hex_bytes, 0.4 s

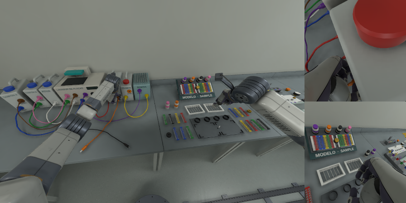R 341 386 397, -22 96 19, 67 0 74, 13, tips 17 27 106, 17 67 108, 6 44 74, -10 40 66, -21 39 59. L -264 543 594, 38 88 28, 90 -42 12, 2, tips 16 -35 106, 18 -58 109, 7 -45 62, -10 -43 55, -22 -42 50. Base. Head 0 43. Camera 582, 0 68 73, 100 0 0

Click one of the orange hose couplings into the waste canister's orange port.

800800800800800800DB48008008008008008008008008008008008008008008008018067FA8078077E4FED8157B07A582283F79A800800800800800800800800800800800800800800
